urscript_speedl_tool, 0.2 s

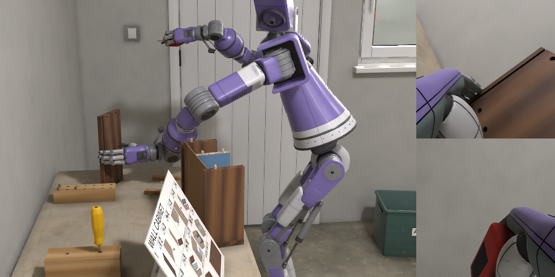R -164 339 2560, -56 34 75, -83 -16 -54, 33, tips -3 21 121, 21 65 124, 4 74 126, -16 67 121. L -361 649 1985, -92 1 39, 39 2 92, 96, tips 16 21 119, 22 -111 121, 4 -110 125, -12 -109 121. Base. Camera 791, 0 29 96, 100 1 0

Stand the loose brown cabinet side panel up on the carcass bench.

speedl(in_tool([0.000, 0.000, 0.000, 0.00, 0.00, 0.00]), a=5) # right
rq_move(208) # right
set_thumb([0.000, 0.000, 0.000]) # right
set_index([0.000, 0.000, 0.000]) # right
set_middle([0.000, 0.000, 0.000]) # right
set_ring([0.000, 0.000, 0.000]) # right
speedl(in_tool([0.009, 0.000, 0.002, 0.00, 0.00, 0.00]), a=5) # left
rq_move(0) # left
set_thumb([0.000, 0.000, 0.000]) # left
set_index([0.000, 0.000, 0.000]) # left
set_middle([0.000, 0.000, 0.000]) # left
set_ring([0.000, 0.000, 0.000]) # left
set_base([0.000, 0.000, 0.00])
